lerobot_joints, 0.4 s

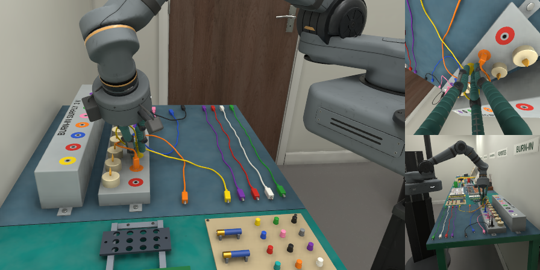R joints -26 -53 57 82 -45 66 26, 383 423 53, 34 -26 -90, -73 54 -43, 14. Torso joints 767. Base. Camera -219 686 415, 72 -54 -44, -57 -82 6
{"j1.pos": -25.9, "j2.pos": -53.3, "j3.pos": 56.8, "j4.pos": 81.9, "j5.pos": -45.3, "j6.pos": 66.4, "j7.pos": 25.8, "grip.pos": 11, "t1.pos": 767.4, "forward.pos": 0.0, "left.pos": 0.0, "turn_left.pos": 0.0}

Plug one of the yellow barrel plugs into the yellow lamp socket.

{"j1.pos": -26.0, "j2.pos": -53.2, "j3.pos": 56.7, "j4.pos": 81.9, "j5.pos": -45.2, "j6.pos": 66.5, "j7.pos": 25.6, "grip.pos": 23, "t1.pos": 767.7, "forward.pos": 0.1, "left.pos": -0.1, "turn_left.pos": 0.0}
